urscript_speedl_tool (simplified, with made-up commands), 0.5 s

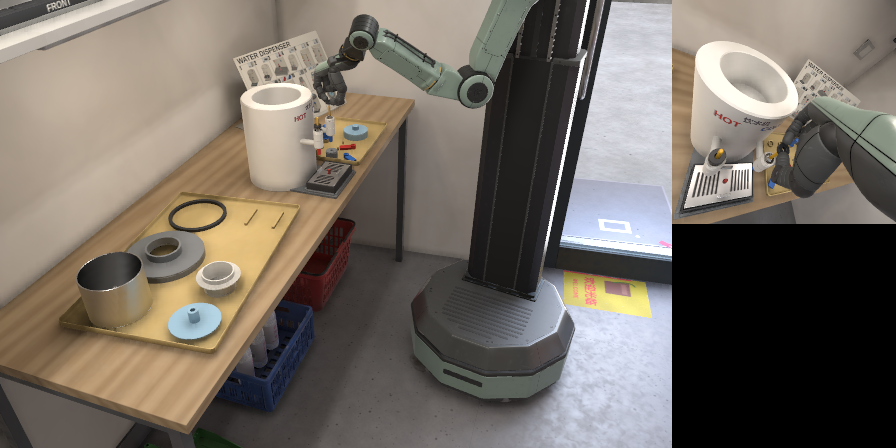R -41 645 1619, -2 100 2, -62 -3 79, 7, tips 22 37 128, 24 72 130, 8 53 78, -13 50 69. Base. Camera 1683, -2 55 83, 100 4 0

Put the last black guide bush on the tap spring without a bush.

speedl(in_tool([0.000, 0.000, 0.015, -0.01, -0.01, 0.00]), a=5)
rq_move(255)
set_thumb([0.000, 0.000, 0.000])
set_index([0.000, 0.000, 0.000])
set_middle([0.000, 0.000, 0.000])
set_ring([0.000, 0.000, 0.000])
set_base([0.000, 0.000, 0.000])
